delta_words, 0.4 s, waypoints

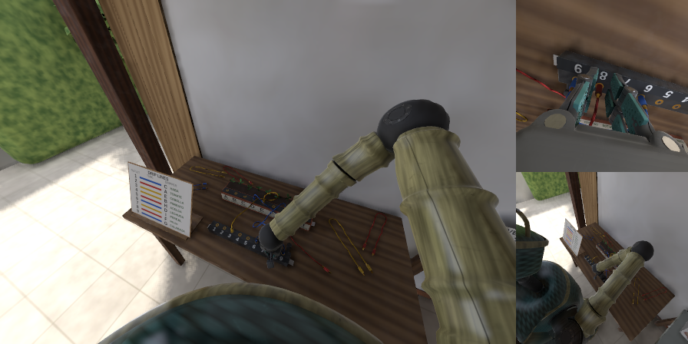R 65 789 346, 9 97 21, -92 -1 40, 24. Base. Head 23 42. Camera 862, 0 67 75, 100 0 0

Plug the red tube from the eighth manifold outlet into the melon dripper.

R left 7 up 81 near 20 ccw 1 B500500500
